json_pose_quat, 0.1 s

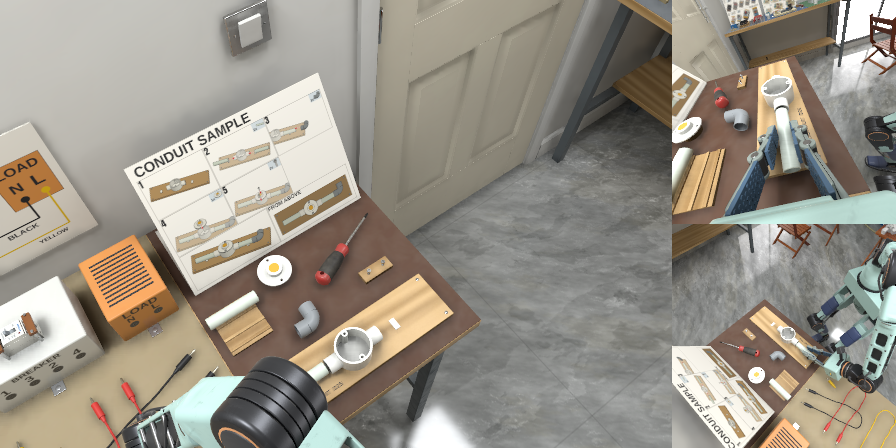R 453 174 48, 32 -77 -55, -92 -39 0, 23. Camera 109 147 1082, 54 -10 -84, -21 -98 -2
{"arm": {"position": [0.453, 0.174, 0.048], "rotation": [0.262, 0.733, -0.488, 0.395], "gripper": 0.023}}

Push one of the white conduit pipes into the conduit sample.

{"arm": {"position": [0.455, 0.166, 0.046], "rotation": [0.260, 0.734, -0.489, 0.393], "gripper": 0.013}}
